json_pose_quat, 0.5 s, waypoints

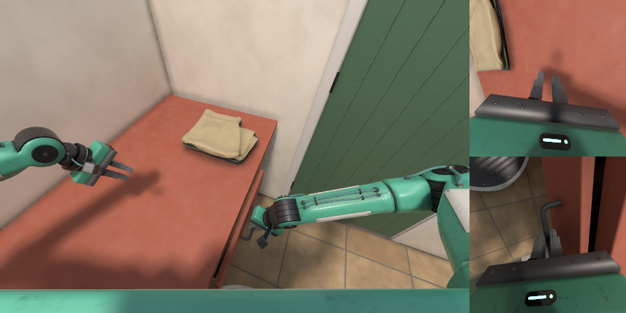R 406 -71 743, 16 38 -91, 35 84 41, 10. L 485 339 973, 31 -39 -87, -68 55 -49, 17. Base. Head 0 48. Camera 133 1 1443, 67 0 -75, 0 -100 0
{"right": {"position": [0.406, -0.071, 0.743], "rotation": [0.041, 0.189, 0.959, 0.208], "gripper": 0.010}, "left": {"position": [0.485, 0.339, 0.973], "rotation": [0.062, -0.403, 0.878, -0.250], "gripper": 0.017}, "base": [0.000, 0.000, 0.000], "head": [-0.001, 0.839]}

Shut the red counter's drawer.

{"right": {"position": [0.412, -0.055, 0.743], "rotation": [0.041, 0.189, 0.958, 0.211], "gripper": 0.000}, "left": {"position": [0.486, 0.340, 0.973]}, "base": [0.000, 0.000, 0.001], "head": [-0.003, 0.839]}
